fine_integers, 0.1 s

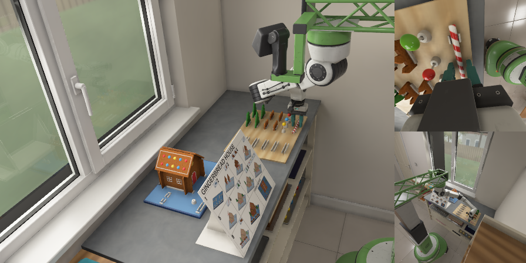R 526 -437 23, 0 0 -100, -100 -1 0, 30. Base. Camera 130 1259 1052, 45 -73 -52, -88 -46 -11
52637,-43669,2348,-22359,22069,8,2983,0,0,0

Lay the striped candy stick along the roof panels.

52651,-43677,2415,-22362,22062,4,196,1,16,0
